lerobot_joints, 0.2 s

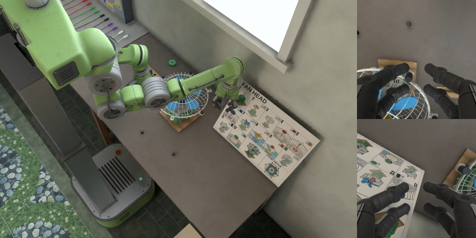R joints 25 -2 79 29 131 134 -16, 507 -395 218, 0 1 -100, -52 85 0, 20, tips 19 -18 146, 18 18 147, -18 19 147, -18 -18 147. L joints -56 -35 87 60 51 -138 21, 292 -111 211, 5 -5 -100, -4 100 -5, 22, tips 19 19 146, 18 -19 146, -18 -19 146, -18 20 147. Torso joints 829. Base. Camera -165 -854 1350, 35 40 -84, 75 -66 0
{"right_j1.pos": 25.0, "right_j2.pos": -2.4, "right_j3.pos": 78.8, "right_j4.pos": 29.3, "right_j5.pos": 130.8, "right_j6.pos": 133.9, "right_j7.pos": -15.7, "right_grip.pos": 16, "right_thumb_x.pos": 18.7, "right_thumb_y.pos": -18.1, "right_thumb_z.pos": 146.2, "right_index_x.pos": 18.4, "right_index_y.pos": 18.1, "right_index_z.pos": 146.7, "right_middle_x.pos": -18.4, "right_middle_y.pos": 18.7, "right_middle_z.pos": 146.6, "right_ring_x.pos": -18.4, "right_ring_y.pos": -18.5, "right_ring_z.pos": 146.6, "left_j1.pos": -56.5, "left_j2.pos": -35.1, "left_j3.pos": 87.1, "left_j4.pos": 59.8, "left_j5.pos": 51.1, "left_j6.pos": -137.8, "left_j7.pos": 20.8, "left_grip.pos": 17, "left_thumb_x.pos": 18.8, "left_thumb_y.pos": 19.2, "left_thumb_z.pos": 146.3, "left_index_x.pos": 18.4, "left_index_y.pos": -18.8, "left_index_z.pos": 146.4, "left_middle_x.pos": -18.4, "left_middle_y.pos": -18.9, "left_middle_z.pos": 146.4, "left_ring_x.pos": -18.4, "left_ring_y.pos": 19.6, "left_ring_z.pos": 147.0, "t1.pos": 828.8, "forward.pos": 0.0, "left.pos": 0.0, "turn_left.pos": 0.0}

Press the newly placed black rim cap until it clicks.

{"right_j1.pos": 25.0, "right_j2.pos": -2.4, "right_j3.pos": 78.6, "right_j4.pos": 29.5, "right_j5.pos": 131.0, "right_j6.pos": 133.6, "right_j7.pos": -15.6, "right_grip.pos": 16, "right_thumb_x.pos": 18.7, "right_thumb_y.pos": -17.6, "right_thumb_z.pos": 146.2, "right_index_x.pos": 18.4, "right_index_y.pos": 18.4, "right_index_z.pos": 146.8, "right_middle_x.pos": -18.4, "right_middle_y.pos": 17.9, "right_middle_z.pos": 145.9, "right_ring_x.pos": -18.4, "right_ring_y.pos": -18.2, "right_ring_z.pos": 145.8, "left_j1.pos": -56.3, "left_j2.pos": -35.1, "left_j3.pos": 87.9, "left_j4.pos": 59.0, "left_j5.pos": 52.0, "left_j6.pos": -139.0, "left_j7.pos": 47.0, "left_grip.pos": 18, "left_thumb_x.pos": 18.8, "left_thumb_y.pos": 19.3, "left_thumb_z.pos": 146.3, "left_index_x.pos": 18.4, "left_index_y.pos": -18.9, "left_index_z.pos": 146.3, "left_middle_x.pos": -18.4, "left_middle_y.pos": -19.0, "left_middle_z.pos": 146.1, "left_ring_x.pos": -18.4, "left_ring_y.pos": 19.5, "left_ring_z.pos": 147.0, "t1.pos": 830.3, "forward.pos": -0.1, "left.pos": 0.0, "turn_left.pos": 0.0}
